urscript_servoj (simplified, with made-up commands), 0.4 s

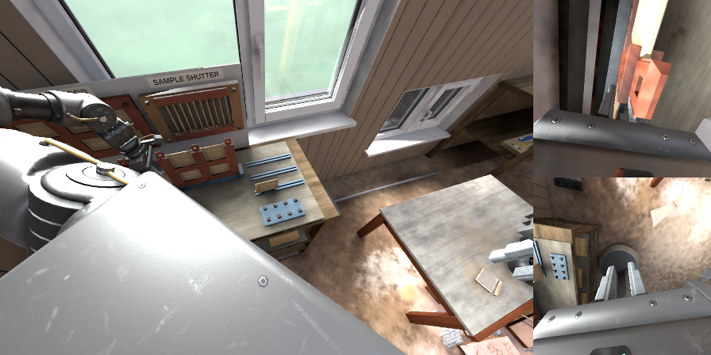R joints 139 39 -118 136 -67 29 20, 381 -259 390, 0 -1 -100, -29 -96 0, 22. L joints 48 107 -85 107 -46 6 -128, 225 645 140, 10 -9 -99, -64 -77 0, 22. Torso joints 762. Base. Head 34 54. Camera 111 42 708, 48 33 -81, 56 -83 0
right: servoj([2.4273, 0.6824, -2.0649, 2.3790, -1.1666, 0.5041, 0.3556])
right: rq_move(204)
left: servoj([0.8295, 1.8724, -1.4837, 1.8749, -0.8078, 0.1016, -2.2339])
left: rq_move(204)
set_torso([0.762])
set_base([0.000, 0.000, 0.0000])
set_head([0.5992, 0.9482])

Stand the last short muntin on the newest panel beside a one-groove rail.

right: servoj([2.4237, 0.6799, -2.0658, 2.3770, -1.1657, 0.5016, 0.3556])
left: servoj([0.8569, 1.9891, -1.5054, 2.1438, -0.8065, -0.0040, -2.1147])
set_base([0.000, 0.000, -0.0002])
set_head([0.5979, 0.9481])
